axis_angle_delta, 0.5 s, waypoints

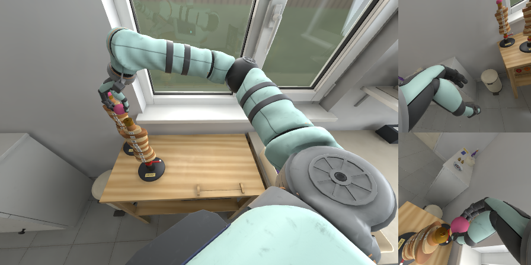R 522 -17 402, 0 0 -100, 70 71 0, 33, tips 13 17 104, 17 62 105, 4 62 105. L 220 500 406, 0 -21 -98, -100 -1 0, 51, tips 12 -7 104, 18 -71 105, 3 -71 105. Base. Head -33 45. Camera 90 -42 682, 55 -38 -74, -54 -84 3

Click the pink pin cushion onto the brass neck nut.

right position: -1.0 -0.1 -0.2; rotation: -0.74 -0.49 -0.46 0.2; gripper: 1.8; thumb: 0.1 1.6 -0.3; index: -0.1 -1.0 -0.2; middle: 0.0 -0.6 -0.1
left position: 0.0 0.0 0.0; gripper: 5.1; thumb: 0.0 0.1 0.0; index: 0.0 0.0 0.0; middle: 0.0 0.0 0.0
base: 0.0 0.0 0.0
